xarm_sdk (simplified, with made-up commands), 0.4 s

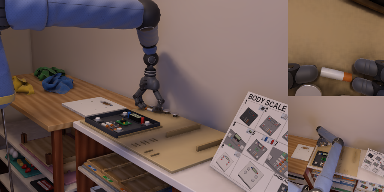R 913 54 24, -1 3 -100, -30 95 3, 50, tips 0 -37 160, 15 36 162, -15 35 162. Base. Camera -240 -1405 588, 59 77 -26, 80 -61 2
arm.set_servo_cartesian([912.7, 54.2, 23.8, 178.2, 0.2, -162.8])
arm.set_gripper_position(280)
arm.move_thumb(0.0, -37.1, 160.0)
arm.move_index(15.2, 35.5, 161.6)
arm.move_middle(-15.2, 35.4, 161.7)
base.move(0.0, 0.0, 0.0)

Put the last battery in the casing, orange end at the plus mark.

arm.set_servo_cartesian([912.5, 54.4, 23.2, 178.2, 0.3, -162.8])
arm.set_gripper_position(214)
arm.move_thumb(0.0, -32.2, 158.9)
arm.move_index(15.2, 31.2, 160.9)
arm.move_middle(-15.2, 31.1, 161.0)
